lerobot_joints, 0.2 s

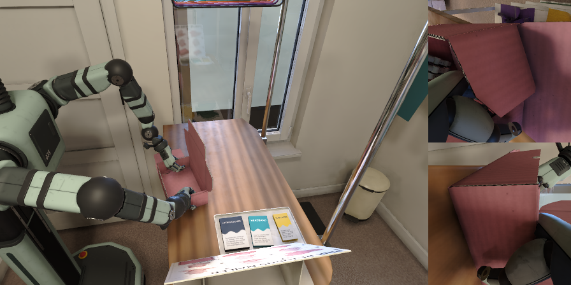R joints 98 24 29 86 -22 -8 -128, 560 -72 886, 54 17 -82, -18 98 9, 25, tips 12 21 104, 18 57 105, 3 58 105, -10 58 102. L joints 114 -9 -12 107 -35 28 -108, 526 151 890, 66 26 -71, -2 94 33, 21, tips 12 -22 105, 17 -56 106, 4 -55 105, -11 -56 102. Torso joints 808. Base. Camera 511 -703 1661, 16 78 -60, 98 -19 1
{"right_j1.pos": 97.8, "right_j2.pos": 24.2, "right_j3.pos": 28.6, "right_j4.pos": 85.8, "right_j5.pos": -21.6, "right_j6.pos": -8.4, "right_j7.pos": -128.0, "right_grip.pos": 31, "right_thumb_x.pos": 12.0, "right_thumb_y.pos": 20.5, "right_thumb_z.pos": 104.3, "right_index_x.pos": 17.6, "right_index_y.pos": 57.4, "right_index_z.pos": 105.4, "right_middle_x.pos": 3.5, "right_middle_y.pos": 58.1, "right_middle_z.pos": 105.5, "right_ring_x.pos": -10.3, "right_ring_y.pos": 57.9, "right_ring_z.pos": 102.0, "left_j1.pos": 113.9, "left_j2.pos": -9.4, "left_j3.pos": -11.7, "left_j4.pos": 107.0, "left_j5.pos": -35.0, "left_j6.pos": 28.2, "left_j7.pos": -107.7, "left_grip.pos": 26, "left_thumb_x.pos": 12.2, "left_thumb_y.pos": -22.2, "left_thumb_z.pos": 104.7, "left_index_x.pos": 17.3, "left_index_y.pos": -56.0, "left_index_z.pos": 105.6, "left_middle_x.pos": 3.7, "left_middle_y.pos": -55.5, "left_middle_z.pos": 105.0, "left_ring_x.pos": -10.7, "left_ring_y.pos": -55.6, "left_ring_z.pos": 102.0, "t1.pos": 808.3, "forward.pos": 0.0, "left.pos": 0.0, "turn_left.pos": 0.0}

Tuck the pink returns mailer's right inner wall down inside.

{"right_j1.pos": 101.9, "right_j2.pos": 25.7, "right_j3.pos": 27.5, "right_j4.pos": 91.4, "right_j5.pos": -21.0, "right_j6.pos": -6.5, "right_j7.pos": -128.4, "right_grip.pos": 42, "right_thumb_x.pos": 13.0, "right_thumb_y.pos": 14.5, "right_thumb_z.pos": 104.3, "right_index_x.pos": 17.7, "right_index_y.pos": 64.4, "right_index_z.pos": 105.4, "right_middle_x.pos": 3.5, "right_middle_y.pos": 64.1, "right_middle_z.pos": 105.5, "right_ring_x.pos": -10.3, "right_ring_y.pos": 64.9, "right_ring_z.pos": 102.0, "left_j1.pos": 118.1, "left_j2.pos": -10.2, "left_j3.pos": -11.7, "left_j4.pos": 111.3, "left_j5.pos": -35.7, "left_j6.pos": 28.1, "left_j7.pos": -108.0, "left_grip.pos": 38, "left_thumb_x.pos": 12.2, "left_thumb_y.pos": -16.2, "left_thumb_z.pos": 104.7, "left_index_x.pos": 17.3, "left_index_y.pos": -62.0, "left_index_z.pos": 105.6, "left_middle_x.pos": 3.7, "left_middle_y.pos": -62.5, "left_middle_z.pos": 105.0, "left_ring_x.pos": -10.7, "left_ring_y.pos": -62.6, "left_ring_z.pos": 102.0, "t1.pos": 808.4, "forward.pos": 0.0, "left.pos": 0.1, "turn_left.pos": 0.0}
